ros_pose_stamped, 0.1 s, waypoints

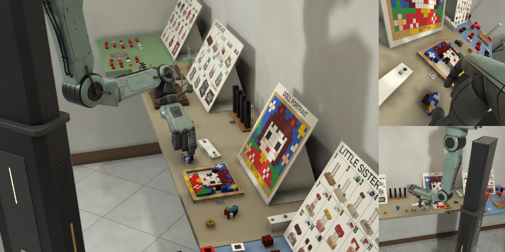R 398 -155 39, -1 -2 -100, -55 -84 2, 29, tips 22 23 129, 22 90 130, 8 53 90, -13 49 79. Base. Camera -1015 -1132 940, 75 51 -43, 54 -84 -5
pose: {position: {x: 0.3983, y: -0.1548, z: 0.0389}, orientation: {x: 0.958, y: -0.287, z: -0.003, w: 0.009}}
gripper: {position: 0.0292}
thumb: {thumb_x: 0.0220, thumb_y: 0.0230, thumb_z: 0.1288}
index: {index_x: 0.0218, index_y: 0.0899, index_z: 0.1302}
middle: {middle_x: 0.0079, middle_y: 0.0527, middle_z: 0.0896}
ring: {ring_x: -0.0135, ring_y: 0.0488, ring_z: 0.0793}
base: {forward: 0.0000, left: 0.0000, turn_left: 0.000}

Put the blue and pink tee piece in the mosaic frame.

pose: {position: {x: 0.3976, y: -0.1539, z: 0.0245}, orientation: {x: 0.958, y: -0.286, z: -0.004, w: 0.009}}
gripper: {position: 0.0297}
thumb: {thumb_x: 0.0213, thumb_y: 0.0226, thumb_z: 0.1293}
index: {index_x: 0.0215, index_y: 0.0899, index_z: 0.1301}
middle: {middle_x: 0.0079, middle_y: 0.0529, middle_z: 0.0893}
ring: {ring_x: -0.0135, ring_y: 0.0488, ring_z: 0.0786}
base: {forward: 0.0000, left: 0.0000, turn_left: -0.001}
